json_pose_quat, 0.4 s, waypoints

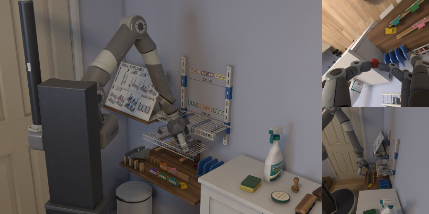R 434 -345 242, -3 -39 -92, 96 24 -14, 15, tips 0 -22 158, 30 95 176, 0 17 161, -30 95 176. Base. Camera -1366 -697 1131, 91 25 -34, 26 -97 0
{"arm": {"position": [0.434, -0.345, 0.242], "rotation": [0.107, 0.592, 0.781, -0.169], "gripper": 0.015, "thumb": [0.000, -0.022, 0.158], "index": [0.030, 0.095, 0.176], "middle": [0.000, 0.017, 0.161], "ring": [-0.030, 0.095, 0.176]}, "base": [0.000, 0.000, 0.000]}

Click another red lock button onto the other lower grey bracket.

{"arm": {"position": [0.444, -0.351, 0.322], "rotation": [0.084, 0.481, 0.854, -0.177], "gripper": 0.000, "thumb": [0.000, -0.013, 0.153], "index": [0.030, 0.096, 0.176], "middle": [0.000, 0.003, 0.154]}}
